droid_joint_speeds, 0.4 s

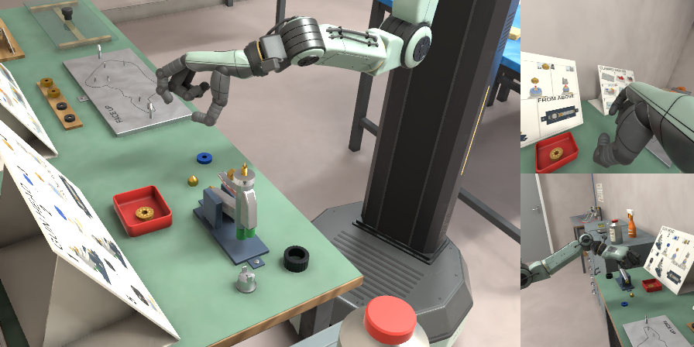R joints 8 3 108 -43 -64 74, 635 -200 167, 53 -19 -83, 24 -90 36, 27, tips 22 24 129, 22 87 130, 8 52 90, -13 48 79. Torso joints 684. Base. Camera 1302 503 747, -64 -48 -60, -63 77 5

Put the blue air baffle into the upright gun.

[0.20, -0.28, 0.18, 0.24, -0.10, -0.36, 0.79, 0.000, 0.004, -0.002, 0.000, -0.008, -0.002, 0.000, 0.001, -0.008, 0.000, 0.000, -0.004, 0.000, 0.000, 0.000, 0.000]
